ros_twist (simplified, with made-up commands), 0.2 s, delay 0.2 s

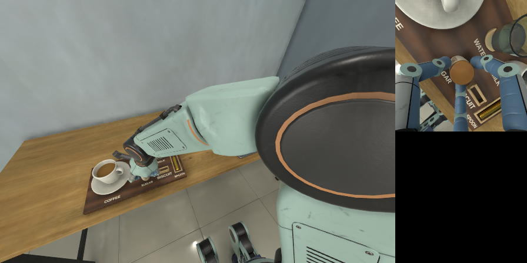R 435 278 58, 31 22 -93, 51 -86 -3, 34, tips 0 -25 146, 22 12 146, -21 11 146. Base. Head -22 43. Camera 91 179 550, 68 -27 -68, -37 -93 0

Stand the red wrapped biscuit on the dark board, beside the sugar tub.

twist: {linear: {x: 0.018, y: -0.038, z: 0.128}, angular: {x: 0.01, y: -0.03, z: -0.09}}
gripper: {position: 0.056}
thumb: {thumb_x: 0.000, thumb_y: -0.016, thumb_z: -0.001}
index: {index_x: 0.014, index_y: 0.009, index_z: 0.000}
middle: {middle_x: -0.015, middle_y: 0.009, middle_z: 0.000}
cmd_vel: {linear: {x: 0.000, y: 0.000}, angular: {z: 0.00}}
head: {pan: 0.00, tilt: 0.00}
